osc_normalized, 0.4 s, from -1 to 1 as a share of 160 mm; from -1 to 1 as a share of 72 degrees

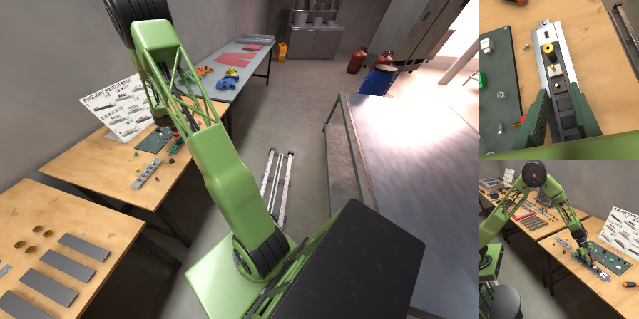R 858 -174 35, 28 -52 -81, -88 -47 0, 32. Base. Camera -1 141 676, 50 -46 -74, -68 -74 0

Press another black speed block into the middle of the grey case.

[-0.312, 0.384, 0.112, -0.034, -0.015, -0.166, 0.39, 0.000, 0.000, 0.000]
